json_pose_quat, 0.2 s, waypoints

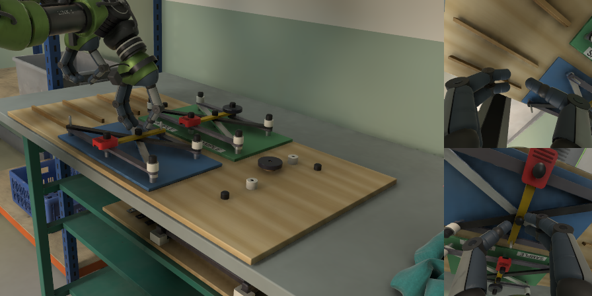R 417 -182 79, 0 0 -100, -38 92 0, 21, tips 0 -19 145, 12 19 147, -12 18 147. L 439 87 107, 0 0 -100, 41 -91 0, 21, tips 0 20 129, 12 -19 131, -12 -19 131. Base. Camera -161 -1029 429, 65 66 -37, 72 -69 4
{"right": {"position": [0.417, -0.182, 0.079], "rotation": [0.000, -0.194, 0.981, 0.001], "gripper": 0.021, "thumb": [0.000, -0.019, 0.145], "index": [0.012, 0.019, 0.147], "middle": [-0.012, 0.018, 0.147]}, "left": {"position": [0.439, 0.087, 0.107], "rotation": [0.002, 0.977, 0.212, 0.002], "gripper": 0.021, "thumb": [0.000, 0.020, 0.129], "index": [0.012, -0.019, 0.131], "middle": [-0.012, -0.019, 0.131]}, "base": [0.000, 0.000, 0.000]}

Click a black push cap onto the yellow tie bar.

{"right": {"position": [0.420, -0.189, 0.085], "rotation": [-0.001, -0.194, 0.981, 0.006], "thumb": [0.000, -0.020, 0.145], "middle": [-0.012, 0.019, 0.147]}, "left": {"position": [0.439, 0.086, 0.107], "rotation": [0.002, 0.977, 0.211, 0.003]}}
